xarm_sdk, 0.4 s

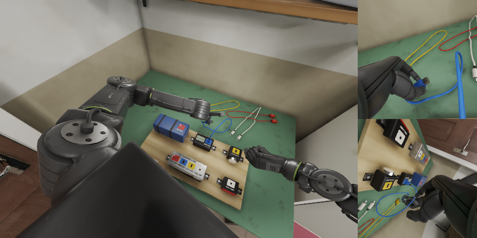R 448 -28 165, 69 58 -44, -71 67 -24, 21, tips 12 16 105, 13 62 106, 6 37 62, -8 34 55, -18 32 50. L 521 194 69, 9 -31 -95, -81 -57 11, 5, tips 13 -26 104, 13 -49 105, 5 -38 53, -8 -35 47, -18 -36 42. Base. Head 40 53. Camera 110 48 635, 46 39 -80, 65 -76 0
right.set_servo_cartesian([448.2, -28.2, 165.3, -151.4, 60.2, -108.1])
right.set_gripper_position(219)
right.move_thumb(12.1, 16.0, 104.8)
right.move_index(12.5, 62.0, 105.7)
right.move_middle(5.6, 36.7, 61.9)
right.move_ring(-8.2, 33.9, 55.4)
right.move_little(-18.2, 32.4, 50.0)
left.set_servo_cartesian([521.1, 194.1, 68.9, 173.6, -17.9, -53.0])
left.set_gripper_position(48)
left.move_thumb(13.1, -26.4, 103.9)
left.move_index(13.4, -49.3, 105.1)
left.move_middle(5.3, -37.8, 53.1)
left.move_ring(-8.0, -35.3, 46.8)
left.move_little(-18.3, -35.6, 42.4)
base.move(0.0, 0.0, 0.0)
head.move(40.3, 53.2)

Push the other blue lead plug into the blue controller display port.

right.set_servo_cartesian([448.4, -28.2, 165.2, -151.5, 60.2, -108.1])
right.set_gripper_position(220)
right.move_thumb(12.2, 16.2, 104.8)
right.move_index(12.5, 61.6, 105.6)
right.move_middle(5.6, 36.7, 61.8)
right.move_ring(-8.2, 33.9, 55.2)
right.move_little(-17.8, 32.5, 49.4)
left.set_servo_cartesian([515.2, 201.4, 109.7, 153.5, -17.7, -37.3])
left.set_gripper_position(0)
left.move_thumb(15.5, -44.3, 97.8)
left.move_index(16.3, -32.7, 98.2)
left.move_middle(5.3, -37.8, 53.0)
left.move_ring(-8.1, -35.4, 46.7)
left.move_little(-18.1, -35.7, 42.3)
base.move(-0.2, 0.0, 0.0)
